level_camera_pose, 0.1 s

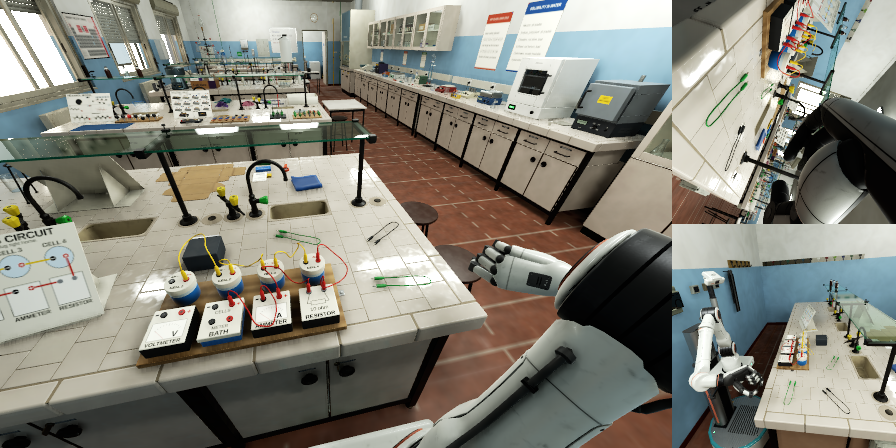R 437 500 521, 2 35 93, -100 -3 3, 17, tips 24 39 155, 24 94 157, 8 61 105, -14 57 94, -30 55 84. Base. Camera 1599, 0 58 81, 100 0 0
R609625380502535593400497503017t500500500i500500500m500500500r500500500l500500500 B500500500

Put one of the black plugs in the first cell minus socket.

R608626382501532595400505499017l500501499
